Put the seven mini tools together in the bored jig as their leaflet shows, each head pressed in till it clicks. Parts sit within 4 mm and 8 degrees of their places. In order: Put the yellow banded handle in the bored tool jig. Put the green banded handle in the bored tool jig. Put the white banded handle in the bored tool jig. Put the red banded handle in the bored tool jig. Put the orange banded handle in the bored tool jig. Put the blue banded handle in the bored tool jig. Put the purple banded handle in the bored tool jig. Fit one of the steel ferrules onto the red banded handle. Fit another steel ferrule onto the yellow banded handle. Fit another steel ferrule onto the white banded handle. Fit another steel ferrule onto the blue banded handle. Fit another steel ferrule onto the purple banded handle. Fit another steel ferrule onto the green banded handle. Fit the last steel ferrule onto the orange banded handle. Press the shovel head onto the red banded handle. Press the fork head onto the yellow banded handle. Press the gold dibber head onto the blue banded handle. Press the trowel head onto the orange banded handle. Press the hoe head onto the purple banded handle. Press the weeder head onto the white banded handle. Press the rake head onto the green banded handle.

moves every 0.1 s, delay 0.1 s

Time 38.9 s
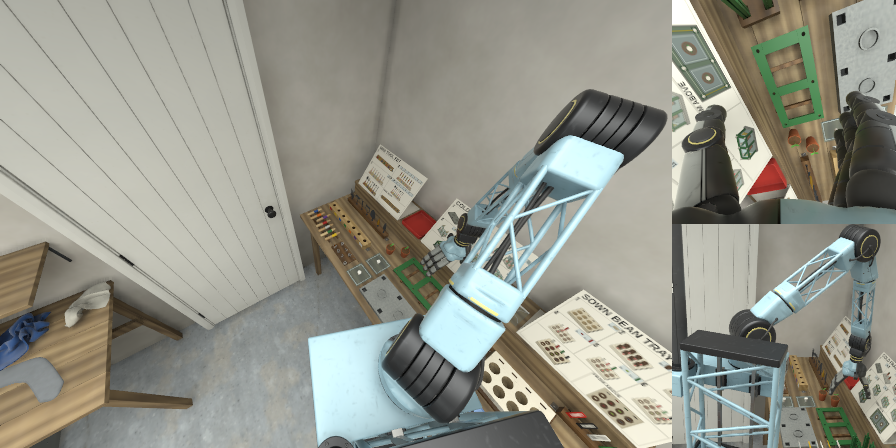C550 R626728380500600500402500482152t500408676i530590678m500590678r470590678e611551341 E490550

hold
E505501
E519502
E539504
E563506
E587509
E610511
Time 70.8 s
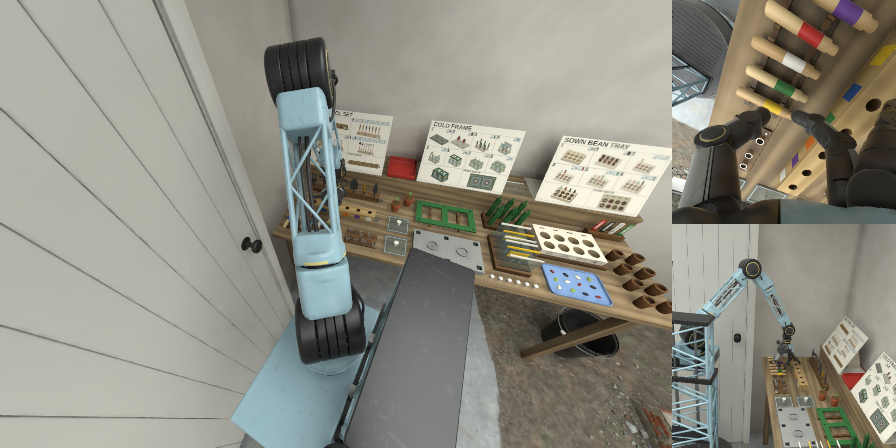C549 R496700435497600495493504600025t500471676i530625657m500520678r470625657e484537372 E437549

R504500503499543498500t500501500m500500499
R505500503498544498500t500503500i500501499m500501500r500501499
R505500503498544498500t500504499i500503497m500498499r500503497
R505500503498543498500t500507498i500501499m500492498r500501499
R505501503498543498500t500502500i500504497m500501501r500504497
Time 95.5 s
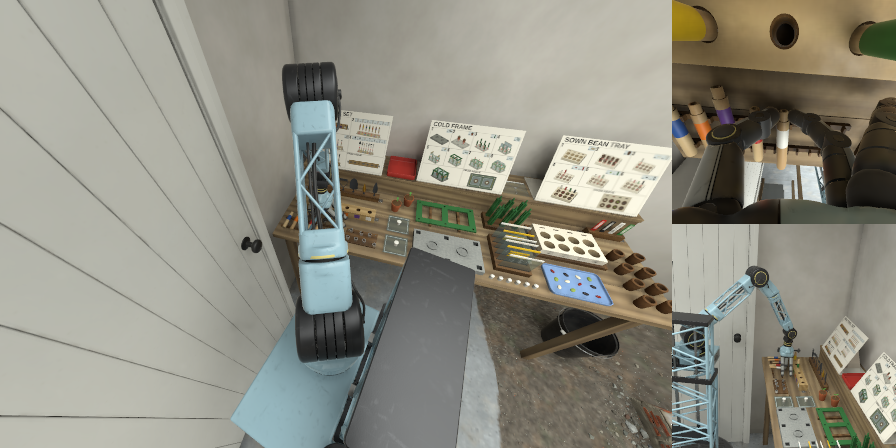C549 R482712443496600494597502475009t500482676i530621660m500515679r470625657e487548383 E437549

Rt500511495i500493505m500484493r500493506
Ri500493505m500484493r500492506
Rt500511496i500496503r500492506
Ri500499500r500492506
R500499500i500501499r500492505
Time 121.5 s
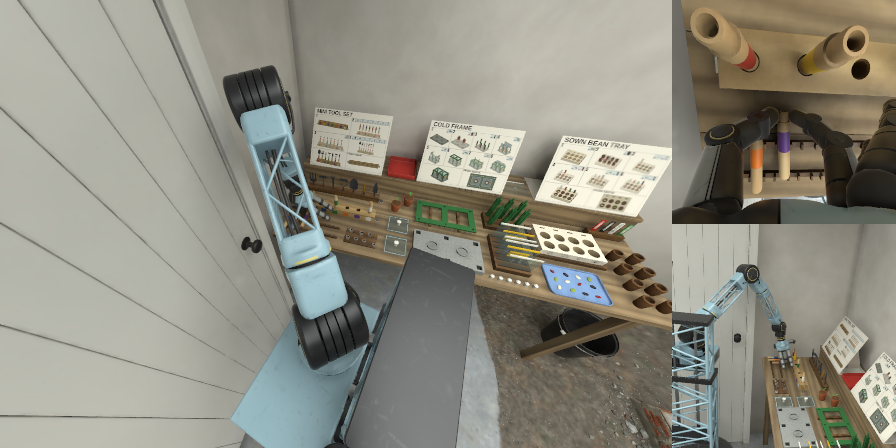C549 R463712456514597522596492473011t500482676i530624657m500516678r470624657e460549377 E437549

Rt500503499i500498502m500494497r500498501
Rt500506497i500493506m500489495r500493506
Rt500509496i500493506m500486494r500492506
Ri500492506m500487495r500492506
Rt500509497i500492506r500492506
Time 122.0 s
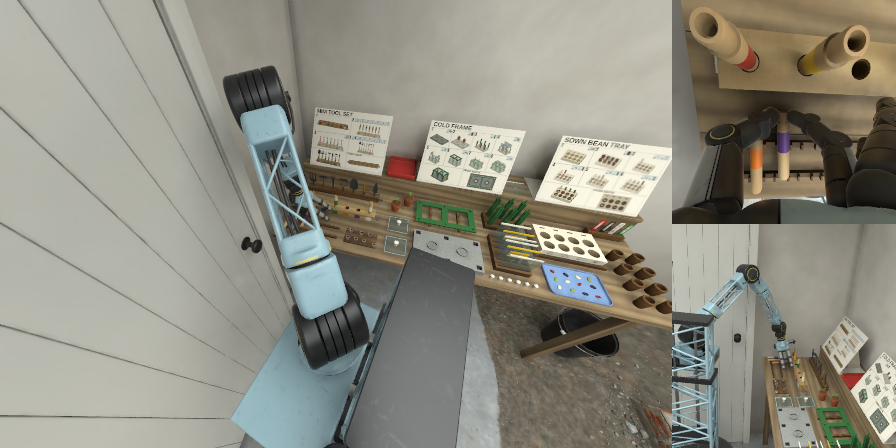C549 R463712456514597522596492473008t500483675i530618662m500513677r470617663e460549377 E437549

Ri500492506r500492505
R500499500i500492505m500486495r500492505
R500494500i500492505r500492505
R500488500i500492505m500486494r500492505
R502481500504501503500i500492505r500492504
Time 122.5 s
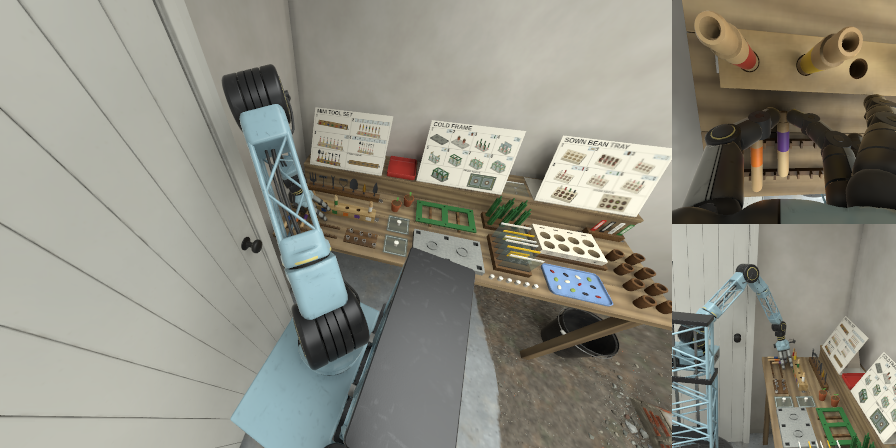C549 R463711456514597522596492473007t500483675i530608670m500513678r470606670e460549377 E437549

R506475499509502507500t500509496i500492505r500492504
R517469497516505511500t500506498i500494503m500491497r500493504
R526466496521508513500t500505498m500493497r500495503
R531470495524510511500t500506498m500491497
R533475495525511508500t500507497i500498501m500489495e492487481
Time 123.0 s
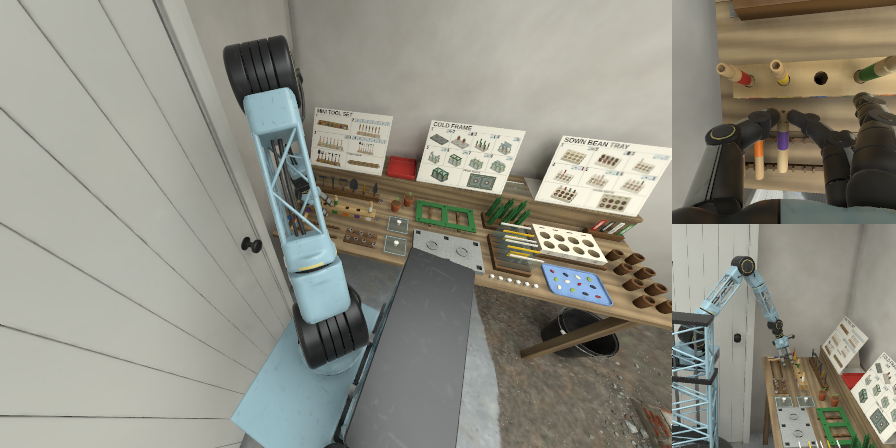C549 R471696455501589546592516465008t500483675i530598675m500514678r470595676e468536367 E437549

R533480496526511504500t500508497i500497501m500487495e479498488
R537482496526511499500t500508497m500488495e468509497
R540485496526512493500e457520505
R540486497527513487500t500498502i500530481m500504503r500530480e448532512
R541488497526514483500t500500502m500502503e454541520
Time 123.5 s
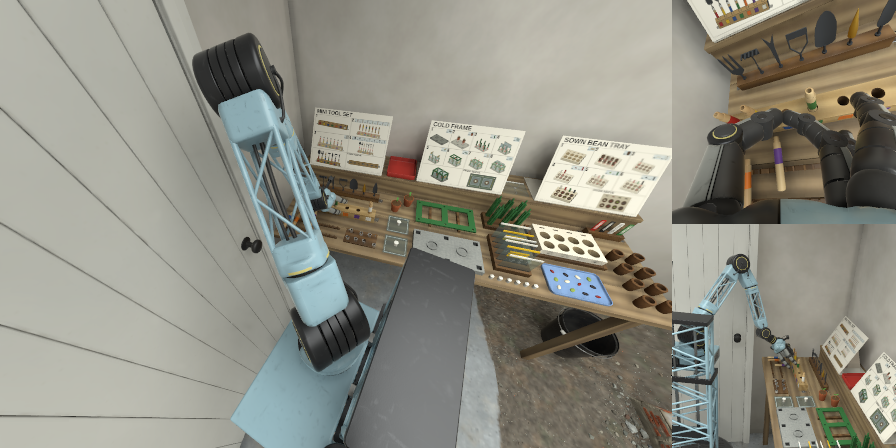C549 R491685454513559580585534460000t500487674i530596676m500506675r470596676e459535362 E437549

R541489498524514479500t500501502m500500503e468544529
R541491498523515477500t500503501m500498501e482548537
R538494498520515477500t500504500e494550540
R523498499512510485500t500503499m500495498r500501500e499534527
Rt500504498i500495504m500493497r500497503
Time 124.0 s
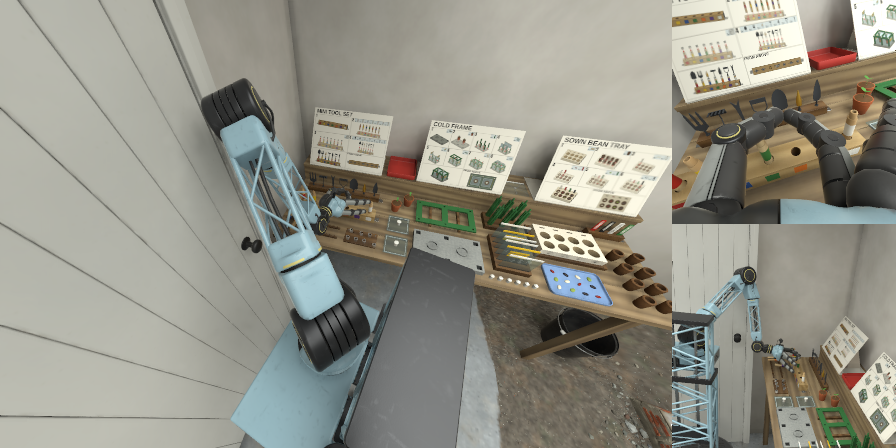C549 R512678453547515587585519451000t500488676i530624657m500508679r470624657e447556377 E437549

Ri500493505m500494498r500494506
Rt500503499i500493506r500493506
Ri500493505r500493506
Ri500494505r500496503
Ri500494504
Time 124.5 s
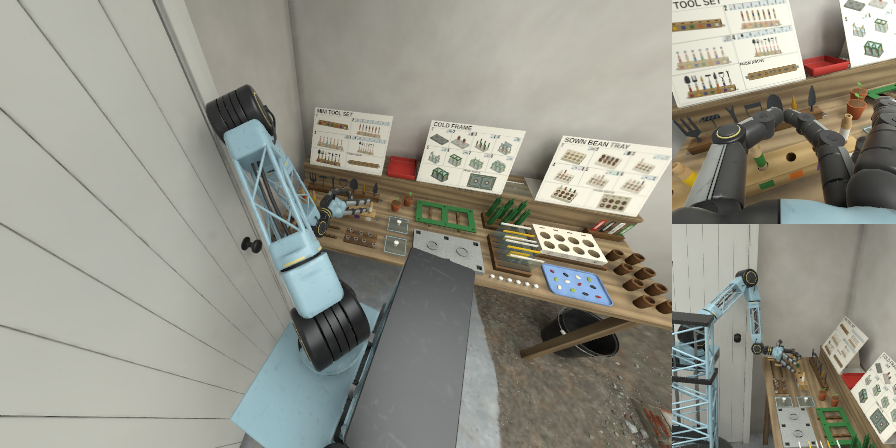C549 R513678453549512586584518450000t500488676i530615664m500507678r470617664e446560380 E437549

hold
Rr500498501
Rr500497502
Rr500496503
Rt500502499m500496498r500497502
Rt500500499i500502498m500499499r500500499
Rt500494499i500508494m500507499r500507495
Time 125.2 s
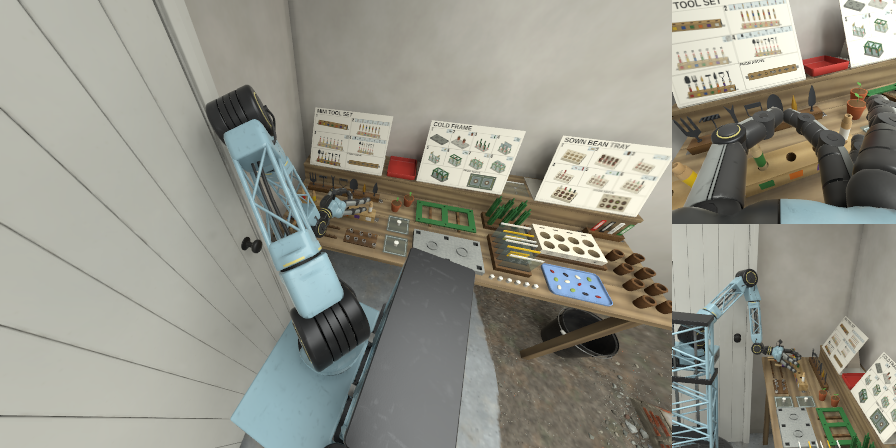C549 R513678453549512586584518450000t500488676i530611668m500507678r470612667e446560380 E437549

Rt500490500i500512491m500513500r500513490
Rt500490500i500512491m500513500
Rr500506495
Rt500497500
Rm500501500r500501499
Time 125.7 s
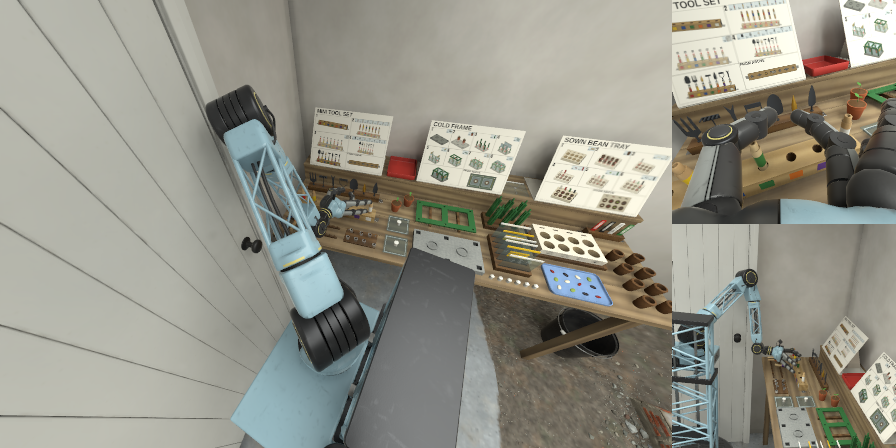C549 R513678453549512586584518450019t500478676i530624658m500520678r470623658e446560380 E437549

Rt500499500m500501500
R500499500497499497500t500495500m500504500
R499497499493498494500t500492500m500508500
R495496498485496488500t500489500m500510500
R492495498478493482500t500488500m500511500
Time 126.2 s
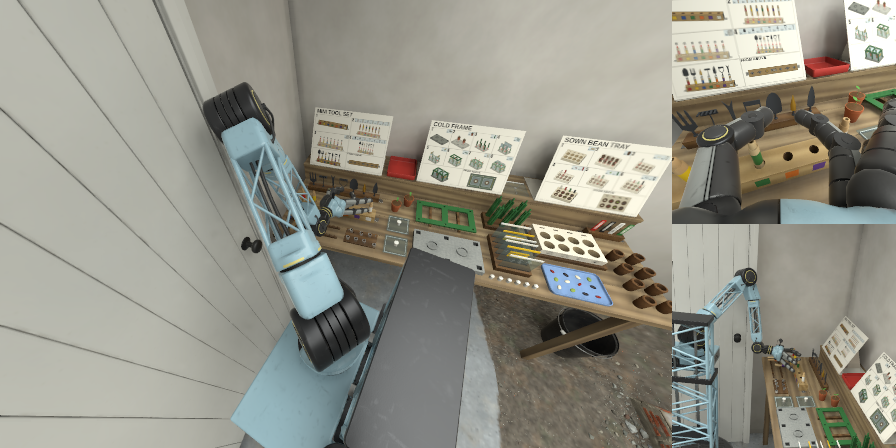C549 R512678453548515586586509450031t500472676i530625657m500526678r470624657e446558378 E437549

R489495497474490477500t500488500m500512500
R488496496471487475500t500488500m500512500
R487497497470484474500t500488500m500512500
R487497497471481474500t500488500m500511500
R487498497473479474500t500488500m500511500
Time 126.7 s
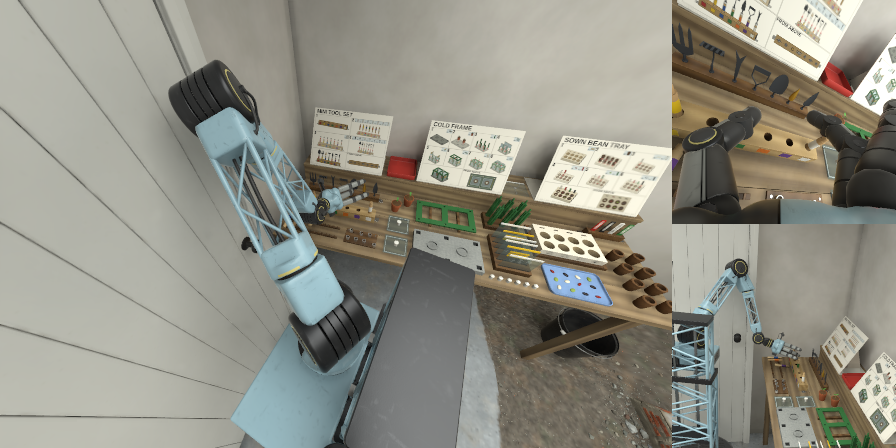C549 R506676451540538583585450482066t500455676i530625657m500544678r470624657e442546364 E437549

R488498497474478474500t500488500m500512500e492485475
R488498497475476475500t500487500m500512500e494486477
R488498497476474476500t500487500m500512500e500486481
R490499498478473476500t500487500m500511500e505486485
R489499498479472477500t500488500m500511500e510486488
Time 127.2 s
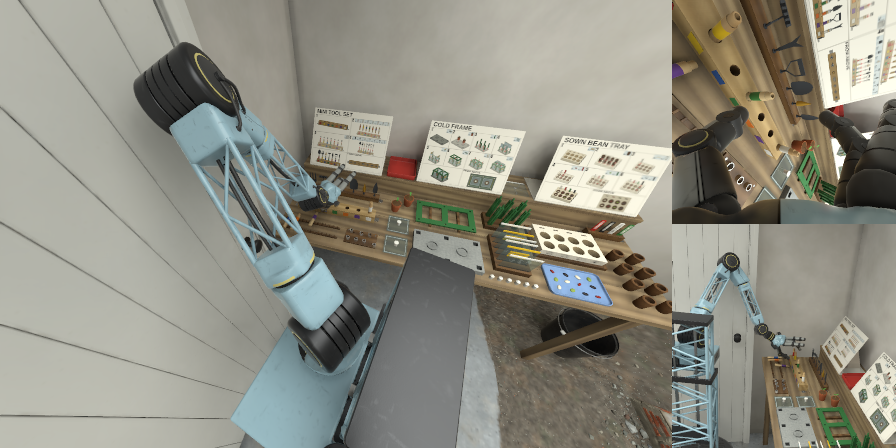C549 R499676450527560575545423545101t500437676i530625657m500562678r470624657e439538352 E437549

R489500498480470477500t500491500m500508500
R490499498481469478500
R489500498482468479500
R490500498483467481500
R491500498485469483500
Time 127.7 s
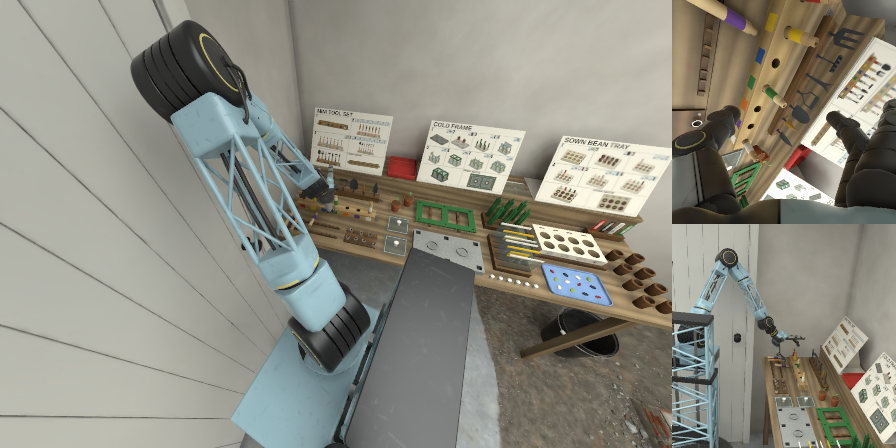C549 R493677448516576564476441577120t500427676i530625657m500571678r470624657e446531347 E437549

R492500499487472486500
R491500499489475488500
R494500499492481492500
R496500499495487495500
R497500499496490497500
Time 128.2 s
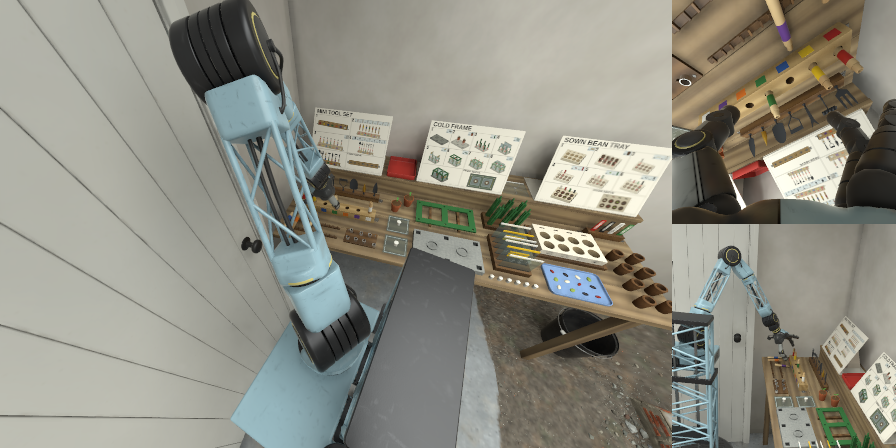C549 R489677447509584553431467564121t500427676i530625657m500571678r470624657e463524348 E437549

R497500499496490497500
R498501499496490496500
R497501499496490496500
R496501499497490496500
R498500500497490497500
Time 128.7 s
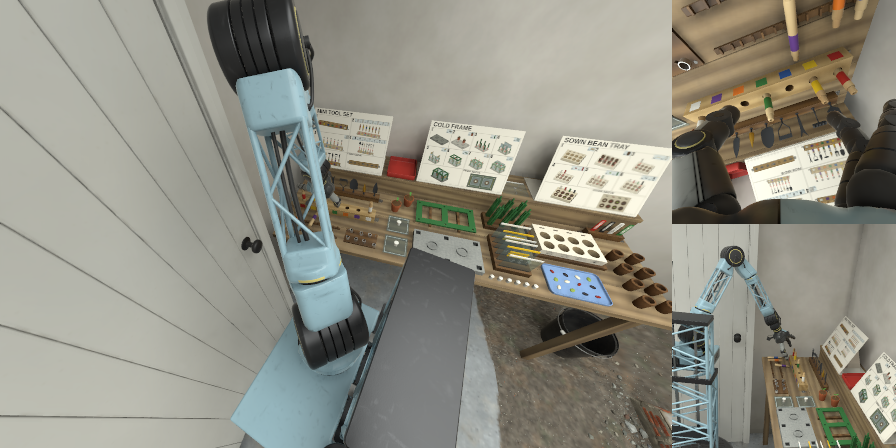C549 R488677447506587549417477552121t500427676i530625657m500571678r470624657e476522349 E437549

R496501499496489497500
R498500500496489496500
R497500499496489496500
R496500499497489497500e526501503
R497500500497489497500e520501503
